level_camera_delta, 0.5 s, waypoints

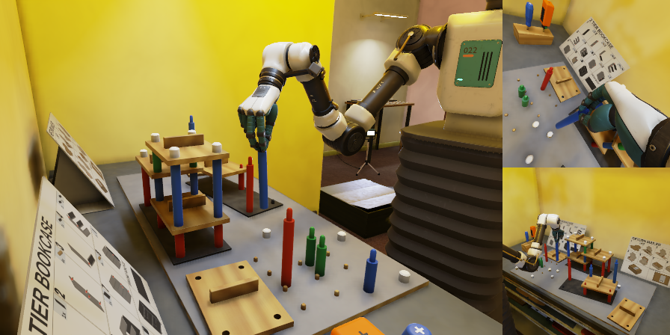R 28 182 772, 1 100 -2, -54 -1 -84, 1, tips 16 39 124, 24 56 126, 6 54 125, -10 42 56, -22 42 51. Base. Camera 450, 0 30 96, 100 -1 0

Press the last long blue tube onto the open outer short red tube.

R442484620505567504499t500514495i498492497m500493497r500500500l501499500 B500500500
